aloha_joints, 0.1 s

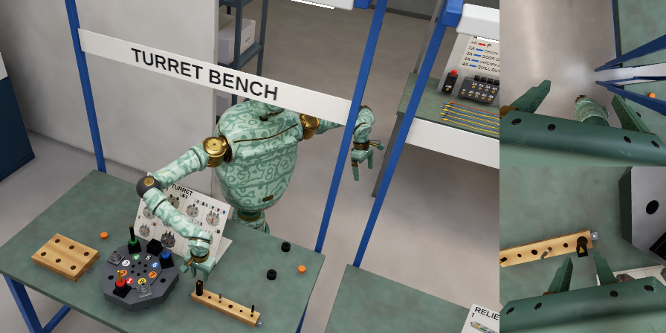R joints 76 81 -87 105 110 -91 105, 386 -458 132, 0 -1 -100, -81 -59 1, 38. L joints 73 87 -45 139 132 -124 111, 338 368 330, 31 11 -94, 30 -95 -1, 110. Torso joints 404. Base. Camera 1318 -885 1511, -65 43 -63, 50 86 7
[1.271, 1.510, -0.791, 2.424, 2.302, -2.168, 1.933, 1.00, 1.322, 1.417, -1.512, 1.831, 1.922, -1.597, 1.840, 0.35, 0.404, 0.000, 0.000, 0.000]

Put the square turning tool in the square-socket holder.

[1.271, 1.509, -0.791, 2.424, 2.303, -2.169, 1.934, 1.00, 1.315, 1.416, -1.515, 1.827, 1.912, -1.582, 1.831, 0.35, 0.404, 0.000, 0.000, 0.000]
